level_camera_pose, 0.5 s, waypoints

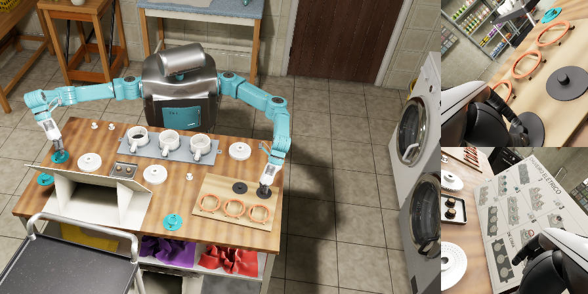R -653 1267 1215, 0 100 0, 52 0 -85, 34, tips 15 13 124, 15 80 125, 7 44 74. L 217 1387 1094, 0 100 0, 40 0 92, 4, tips 15 -33 124, 16 -60 125, 6 -44 73. Base. Camera 1418, 2 72 70, 100 -2 0
R337817554500600500552500415034t500500500i500500500m500500500 L554847524500600500540500592004t500500500i500500500m500500500 B500500500

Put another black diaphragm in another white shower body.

L548838530500600500544500590000t501489497i502510497m500500494
